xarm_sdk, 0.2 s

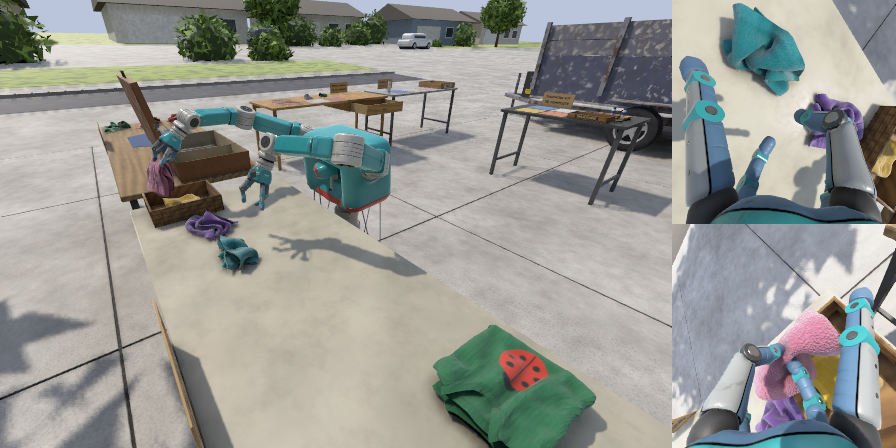R 762 -287 238, 72 0 -69, -69 1 -72, 4, tips 0 -7 123, 85 0 118, 0 10 121, -83 0 119. L 548 156 162, 49 0 -87, 87 0 49, 34, tips 0 24 123, 92 0 112, 0 -23 123, -92 0 112. Base. Camera 892 1174 640, -50 -72 -49, -82 58 -1
right.set_servo_cartesian([761.8, -286.8, 238.0, -133.7, 0.3, -90.6])
right.set_gripper_position(26)
right.move_thumb(0.0, -7.4, 122.6)
right.move_index(84.9, 0.0, 117.6)
right.move_middle(0.0, 9.8, 120.8)
right.move_ring(-83.1, 0.0, 118.7)
left.set_servo_cartesian([548.2, 156.4, 161.9, 150.5, -0.2, 89.9])
left.set_gripper_position(229)
left.move_thumb(0.0, 24.1, 123.1)
left.move_index(92.0, 0.0, 112.2)
left.move_middle(0.0, -23.3, 122.8)
left.move_ring(-92.1, 0.0, 112.1)
base.move(0.0, 0.0, 0.0)

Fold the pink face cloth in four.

right.set_servo_cartesian([779.2, -286.4, 226.6, -130.7, 0.6, -90.6])
right.set_gripper_position(2)
right.move_thumb(0.0, 8.2, 112.3)
right.move_index(84.8, 0.0, 118.0)
right.move_middle(0.0, -10.2, 108.0)
right.move_ring(-84.9, 0.0, 117.4)
left.move_thumb(0.0, 24.3, 123.0)
left.move_index(96.0, 0.0, 108.3)
left.move_middle(0.0, -23.4, 122.8)
left.move_ring(-96.0, 0.0, 108.2)
base.move(-0.2, 0.0, 0.0)
